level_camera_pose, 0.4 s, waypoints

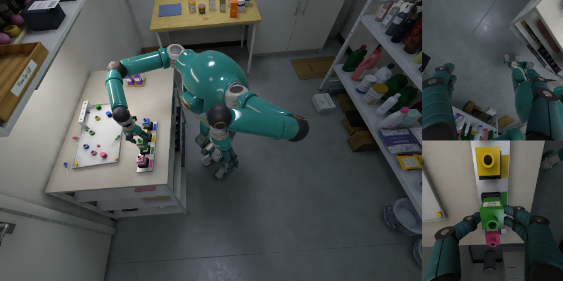R -435 906 558, 1 100 0, 100 -1 6, 33, tips 0 -26 145, 12 24 146, -12 24 146. L 0 681 353, 0 100 0, -68 0 73, 126, tips 0 75 145, 12 -74 147, -12 -74 147. Base. Camera 1874, -4 85 52, 100 5 0
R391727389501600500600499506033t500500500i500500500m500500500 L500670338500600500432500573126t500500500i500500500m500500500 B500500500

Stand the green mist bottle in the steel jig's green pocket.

R391727390501600500600499506018t500513496i500490497m500491497
